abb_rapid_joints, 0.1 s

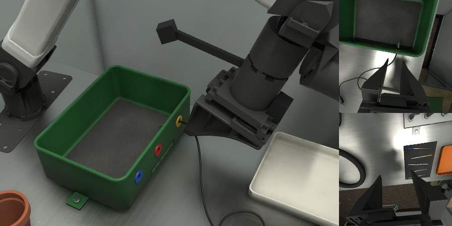R joints 0 26 72 83 90 4, 400 -296 947, 0 1 -100, 6 100 1, 75. L joints -2 36 79 85 85 -13, 358 305 872, -35 -10 -93, 16 97 -16, 35. Camera 488 -123 1304, -27 68 -68, 94 34 -3
T_ROB_R: MoveAbsJ [0.0,25.5,71.9,82.7,89.6,3.6], vmax, fine, tool0;
T_ROB_R: g_MoveTo 75.0;
T_ROB_L: MoveAbsJ [-1.8,36.4,79.1,85.0,85.0,-13.4], vmax, fine, tool0;
T_ROB_L: g_MoveTo 34.6;

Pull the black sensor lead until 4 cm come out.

T_ROB_L: MoveAbsJ [-1.4,37.6,75.1,85.0,85.0,-12.6], vmax, fine, tool0;
T_ROB_L: g_MoveTo 31.6;
